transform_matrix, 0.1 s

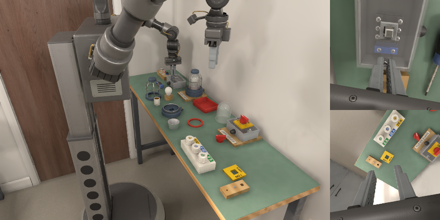R 421 -310 1299, 0 0 -100, 48 88 0, 32. L 435 571 913, 0 0 -100, -100 -9 0, 7. Base. Camera 151 -1085 1585, 11 86 -50, 99 -14 -2
right matrix: -0.879 0.477 0.003 0.421 0.477 0.879 -0.001 -0.310 -0.003 0.000 -1.000 1.299; gripper: 0.032
left matrix: 0.087 -0.996 0.003 0.435 -0.996 -0.087 -0.001 0.571 0.002 -0.003 -1.000 0.913; gripper: 0.007
base: 0.000 0.000 0.000

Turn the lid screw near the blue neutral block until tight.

right matrix: -0.880 0.476 0.004 0.421 0.476 0.880 -0.002 -0.310 -0.004 0.000 -1.000 1.299
left matrix: -0.036 -0.999 0.003 0.435 -0.999 0.036 -0.001 0.571 0.001 -0.003 -1.000 0.914; gripper: 0.000
